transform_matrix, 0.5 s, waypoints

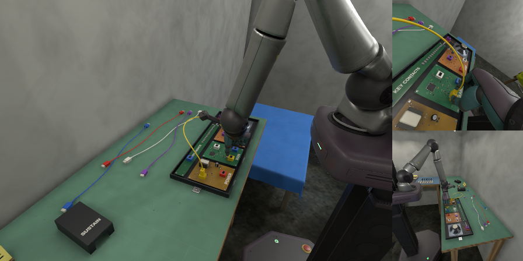R 393 -51 53, 7 -6 -100, -20 -98 4, 4, tips 15 32 124, 16 59 126, 7 44 66, -10 42 58, -22 41 53. Base. Camera 362 635 557, 19 -82 -53, -97 -25 4
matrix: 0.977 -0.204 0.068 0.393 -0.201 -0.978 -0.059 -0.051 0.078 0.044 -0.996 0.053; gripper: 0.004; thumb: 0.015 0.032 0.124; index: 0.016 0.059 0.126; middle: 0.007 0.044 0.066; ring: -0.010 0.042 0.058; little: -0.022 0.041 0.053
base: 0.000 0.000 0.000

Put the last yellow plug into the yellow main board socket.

matrix: 0.975 -0.199 0.095 0.380 -0.194 -0.979 -0.061 -0.048 0.105 0.041 -0.994 0.062; gripper: 0.000; thumb: 0.016 0.039 0.122; index: 0.017 0.051 0.124; middle: 0.007 0.044 0.065; little: -0.021 0.041 0.053
